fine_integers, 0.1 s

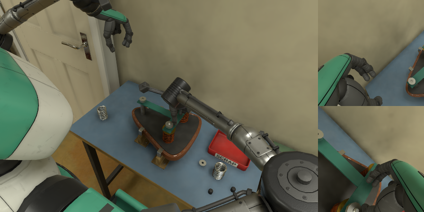R 511 -109 980, -1 -1 -100, 98 19 -1, 40, tips 11 19 124, 23 74 125, 6 74 125, -10 40 66, -21 39 60. L 502 122 1195, 0 0 -100, -98 20 0, 40, tips 15 -20 124, 24 -74 125, 6 -75 125, -10 -40 66, -22 -39 59. Base. Camera 37 -315 1514, 63 37 -69, 53 -85 2
51102,-10909,97983,20026,24201,-157,4044,1116,1864,12399,2343,7427,12524,642,7390,12534,-989,4029,6590,-2099,3937,5953,50238,12200,119494,-19875,24253,2,3978,1507,-1959,12391,2380,-7419,12518,582,-7455,12473,-989,-4004,6561,-2164,-3912,5912,0,0,0

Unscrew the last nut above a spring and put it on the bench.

51213,-9066,98044,20025,24166,-139,3861,1416,2164,12399,2339,7476,12520,646,7406,12539,-992,4032,6606,-2070,3939,5953,50170,12266,119550,-19870,24252,-20,4025,1519,-1926,12395,2376,-7448,12514,580,-7474,12478,-992,-4012,6548,-2067,-3868,5964,13,8,2
